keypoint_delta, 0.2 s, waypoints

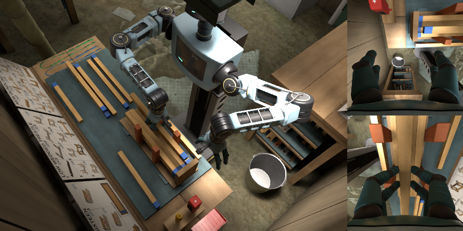R -15 1177 625, 0 100 2, -78 1 -62, 19, tips 19 -17 131, 19 17 131, -19 17 131, -19 -18 131. L 200 1043 436, 0 100 0, -60 0 80, 112, tips 19 66 131, 19 -66 131, -19 -66 131, -19 66 131. Base. Camera 1414, 4 87 50, 100 -5 0

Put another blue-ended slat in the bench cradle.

R506503494489501488512500507t500510496i500484494m500483493r500516494 L499500501i500500500m500500500r500500500 B500500500
